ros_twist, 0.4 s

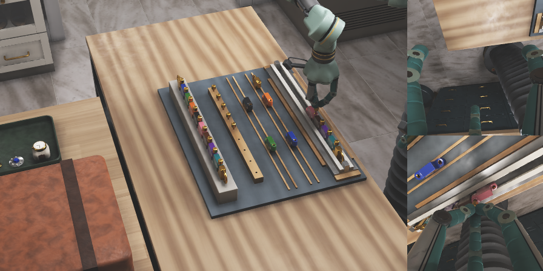R 370 -291 985, 0 0 -100, -99 -13 0, 0, tips 0 -8 147, 7 4 148, -7 5 147. L 520 153 1175, 0 0 -100, 0 -100 0, 142, tips 0 82 147, 71 -41 147, -71 -41 147. Base. Camera 1487 592 2136, -46 -57 -67, -77 64 -2

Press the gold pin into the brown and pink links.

right_twist: {linear: {x: 0.000, y: 0.000, z: -0.048}, angular: {x: 0.00, y: 0.00, z: 0.00}}
right_gripper: {position: 0.000}
right_thumb: {thumb_x: 0.000, thumb_y: 0.008, thumb_z: -0.005}
right_index: {index_x: -0.011, index_y: -0.007, index_z: -0.007}
right_middle: {middle_x: 0.010, middle_y: -0.006, middle_z: -0.007}
left_twist: {linear: {x: 0.000, y: 0.000, z: 0.000}, angular: {x: 0.00, y: 0.00, z: 0.00}}
left_gripper: {position: 0.142}
left_thumb: {thumb_x: 0.000, thumb_y: 0.000, thumb_z: 0.000}
left_index: {index_x: 0.000, index_y: 0.000, index_z: 0.000}
left_middle: {middle_x: 0.000, middle_y: 0.000, middle_z: 0.000}
cmd_vel: {linear: {x: 0.000, y: 0.000}, angular: {z: 0.000}}
